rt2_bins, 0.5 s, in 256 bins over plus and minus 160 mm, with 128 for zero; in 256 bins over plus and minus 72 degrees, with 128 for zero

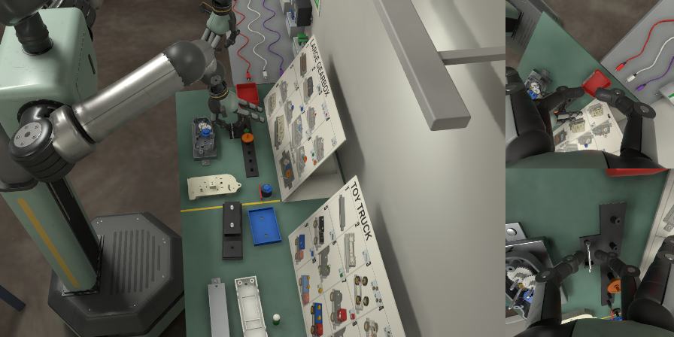R 486 148 27, 21 1 -98, 98 2 21, 14, tips 0 -16 145, 23 102 130, 0 15 146, -23 102 129. L 480 342 173, -3 -2 -100, 78 62 -4, 14, tips 0 17 129, 23 -102 130, 0 -15 131, -23 -103 129. Base. Camera 445 -957 1251, 6 60 -80, 99 -10 0

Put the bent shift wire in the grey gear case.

0 128 128 128 128 128 128 250 128 133 128 128 128 128 128 123 128 128 128 128 128 128 128 128 128 128 227 128 128 128 128 128 128 128 128 128 128 128 128 128 128 128
